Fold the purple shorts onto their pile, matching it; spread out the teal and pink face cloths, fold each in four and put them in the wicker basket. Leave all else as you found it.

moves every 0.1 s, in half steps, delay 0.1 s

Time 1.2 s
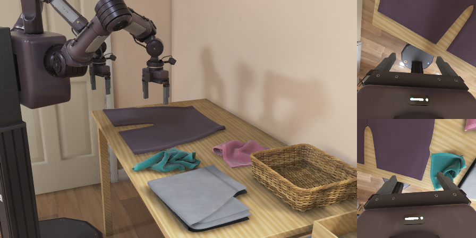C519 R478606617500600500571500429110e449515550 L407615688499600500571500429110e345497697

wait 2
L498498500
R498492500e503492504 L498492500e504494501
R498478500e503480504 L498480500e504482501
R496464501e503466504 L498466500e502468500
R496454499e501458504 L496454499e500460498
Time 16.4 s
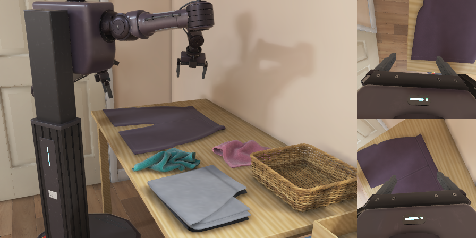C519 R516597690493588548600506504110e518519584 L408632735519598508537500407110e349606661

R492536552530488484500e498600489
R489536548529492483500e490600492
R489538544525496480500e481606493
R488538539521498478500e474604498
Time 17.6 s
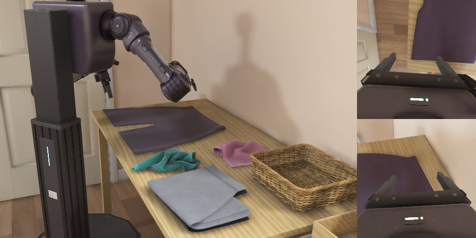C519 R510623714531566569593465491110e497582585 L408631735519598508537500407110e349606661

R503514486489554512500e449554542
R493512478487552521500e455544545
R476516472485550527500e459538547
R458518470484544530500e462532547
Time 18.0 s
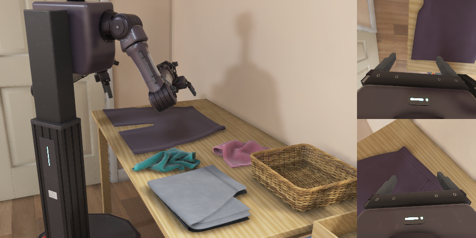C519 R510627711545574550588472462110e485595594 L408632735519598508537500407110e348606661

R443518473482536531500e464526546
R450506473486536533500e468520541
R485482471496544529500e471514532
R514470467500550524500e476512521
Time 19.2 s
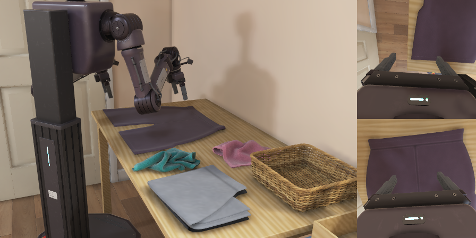C519 R505622694524597510537500407110e470604608 L408632735519598508537500407110e349606661

hold
hold
R497498499
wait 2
R496496498
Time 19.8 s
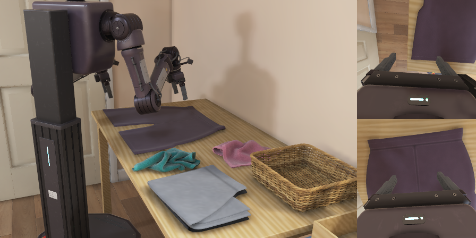C519 R505622694524597510537500407110e470604608 L408632735519598508537500407110e349606661

hold
hold
R510506539500500500491 L498500497498500501491
R521512580500500500482 L497500495498500501482
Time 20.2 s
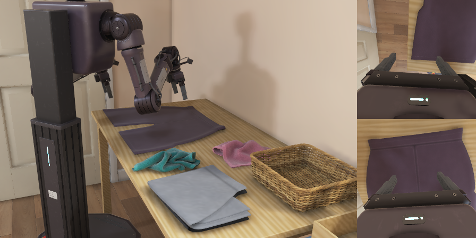C519 R505622694524597510537500407110e470604608 L408632735519598508537500407110e349606661

R524514592 L497502499
R523514588500500500473 L497504499500500500478
R521512580 L497504495
R518512577502500499489 L497504492501500502491
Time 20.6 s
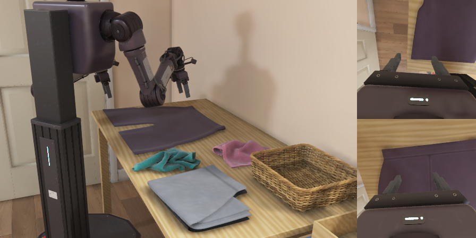C519 R510625715524597509536499407083e473602625 L407632735519598507537500407083e348606661

R518514573 L497506495
R517516568502500499491 L498508497498500501491
R515518562 L498508497
R514518556502500499491 L498508497500500500491
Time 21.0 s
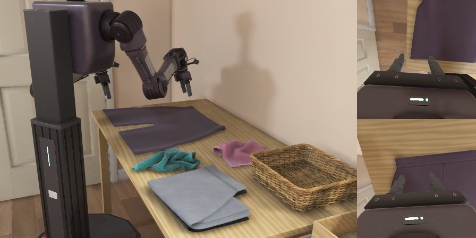C519 R514629730524597509536499407065e475597640 L407634734518598507537500407065e347606660

R512518550 L497510495501500502500
R509518542503498501491 L498512497499500503491
R508518533 L498512497
R506518527500500500491 L499510496500500500491
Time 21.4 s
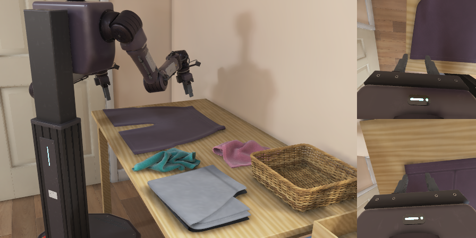C519 R517634741524597509537500407047e476592650 L407637734516598507537500407047e347606660

R503518519 L499510496
R501518512 L501512497
R499520506 L499514498
R500522500 L498516497
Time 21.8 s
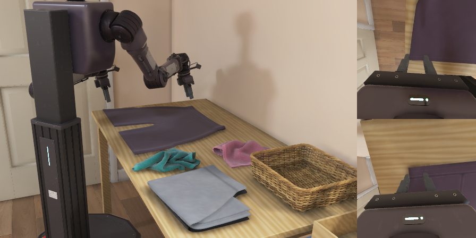C519 R518638745524597509537499407038e475589655 L407640733517598507537500407038e347606658

R499522498 L499518496
R499524498 L501520497
R497524499 L499522498
R497524499 L499524498
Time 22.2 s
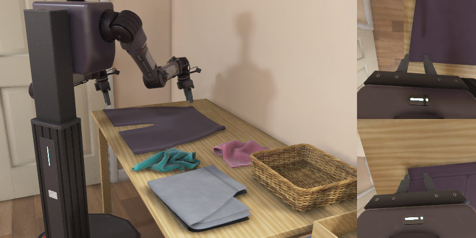C519 R518644746524597509537499407038e475589655 L407644733517598507537500407038e348606656

R499524498 L501526497
R499522498 L501524497
R499514498 L499514498
L499504498
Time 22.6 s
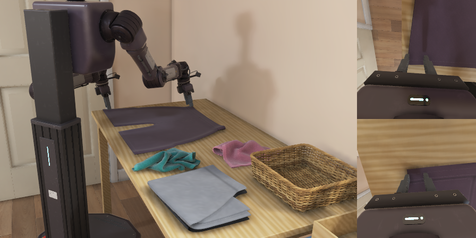C519 R518649746524597509537499407038e474589656 L407649733517598506537500407038e349605654

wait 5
R501498497
hold
hold
hold
R498502497 L499502498
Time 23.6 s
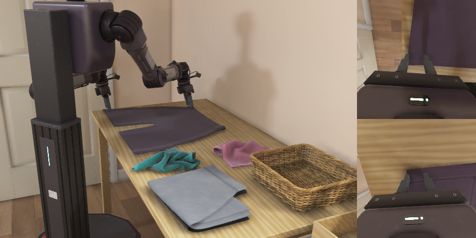C519 R518649746524597509537500407038e474589656 L407650733517598507537500407038e349605654

R499506496 L498506497
R499508496 L499508496
R499508498 L501508497
R499508498 L501508497
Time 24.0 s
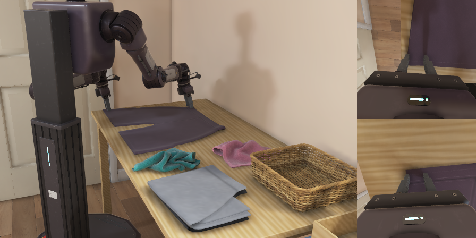C519 R518651745524597509537500407038e474589656 L407651732516598507537500407038e349605654

R499504498 L499508498
R499502498
hold
hold
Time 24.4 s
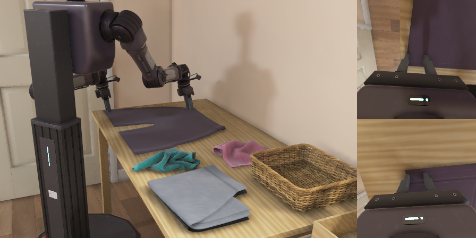C519 R518652746524597509537500407038e474589656 L407653732517598507537500407038e350605653

hold
hold
L501500497
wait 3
R498500497 L499500498
R498502497 L499502498
R499504498 L499504498
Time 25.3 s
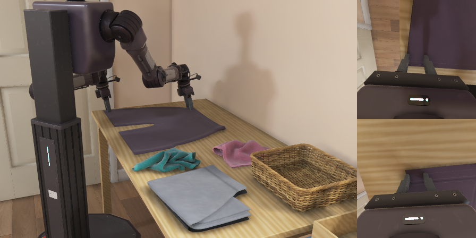C519 R518653745524597509537500407038e474589656 L407653732517598507537500407038e350605653

R499504498 L499504498
hold
R499504498 L499504498498500501500
hold
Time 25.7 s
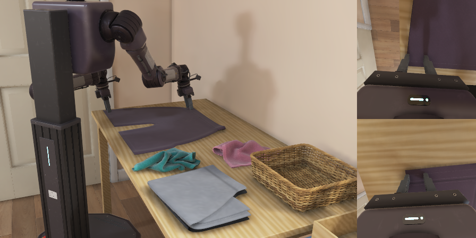C519 R518653745524597509537500407037e474589656 L407653732517598507537500407038e350605653

hold
R499504496500500500496 L499504496500500500496
R500504493500500500490 L501504494500500500490
R502504492 L502504492
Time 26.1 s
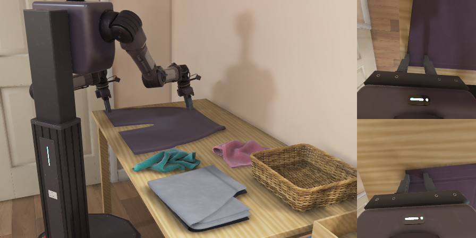C519 R518653745524597509537500407037e474589656 L407653732517598506537500407038e350605653

R502504492500500500490 L502504492500500500490
R502504492500500500490 L502504492
R502504492500500500490 L501504494501500502490
L501504494
